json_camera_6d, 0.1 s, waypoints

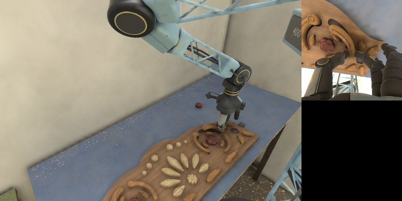R 344 116 855, 6 81 58, 62 -48 61, 15, tips 0 -20 175, 30 94 176, 0 18 177, -30 95 176. Base. Camera 661, -4 -82 -56
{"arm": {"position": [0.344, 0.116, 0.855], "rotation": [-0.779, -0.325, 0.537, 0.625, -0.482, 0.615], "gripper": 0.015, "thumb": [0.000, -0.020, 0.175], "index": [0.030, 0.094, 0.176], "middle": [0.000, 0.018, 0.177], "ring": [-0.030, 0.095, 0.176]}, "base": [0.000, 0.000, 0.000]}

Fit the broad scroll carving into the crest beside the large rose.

{"arm": {"position": [0.331, 0.116, 0.855], "rotation": [-0.778, -0.324, 0.537, 0.625, -0.482, 0.614], "gripper": 0.000, "thumb": [0.000, -0.012, 0.173], "index": [0.030, 0.094, 0.176], "middle": [0.000, 0.006, 0.173], "ring": [-0.030, 0.095, 0.176]}, "base": [0.000, 0.000, 0.001]}
